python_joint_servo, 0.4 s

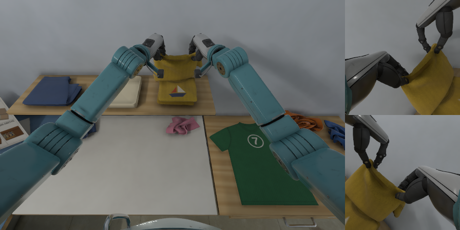R joints 48 13 -33 79 16 -37 18, 680 -80 533, 62 23 -75, 71 26 66, 7, tips 15 33 124, 20 54 126, 5 56 126. L joints 51 10 -39 76 8 -37 28, 681 41 533, 62 -22 -75, -71 25 -66, 4, tips 12 -34 125, 21 -49 125, 4 -56 126. Torso joints 602. Base. Head 0 50. Camera 90 0 856, 65 0 -76, 0 -100 0
right.servo_j([0.836, 0.220, -0.580, 1.378, 0.280, -0.648, 0.317])
right.gripper.move(0.007)
right.move_thumb(0.015, 0.033, 0.124)
right.move_index(0.020, 0.054, 0.126)
right.move_middle(0.005, 0.056, 0.126)
left.servo_j([0.886, 0.168, -0.683, 1.331, 0.144, -0.654, 0.485])
left.gripper.move(0.004)
left.move_thumb(0.012, -0.034, 0.125)
left.move_index(0.021, -0.049, 0.125)
left.move_middle(0.004, -0.056, 0.126)
torso.move(0.602)
base.move(0.000, 0.000, 0.000)
head.move(-0.001, 0.867)

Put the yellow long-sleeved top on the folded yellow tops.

right.servo_j([0.815, 0.227, -0.578, 1.409, 0.269, -0.664, 0.323])
right.gripper.move(0.000)
right.move_thumb(0.017, 0.053, 0.117)
right.move_index(0.020, 0.039, 0.119)
right.move_middle(0.005, 0.048, 0.122)
left.servo_j([0.881, 0.185, -0.705, 1.362, 0.137, -0.676, 0.510])
left.gripper.move(0.000)
left.move_thumb(0.017, -0.057, 0.116)
left.move_index(0.019, -0.035, 0.120)
left.move_middle(0.004, -0.047, 0.122)
head.move(-0.001, 0.864)
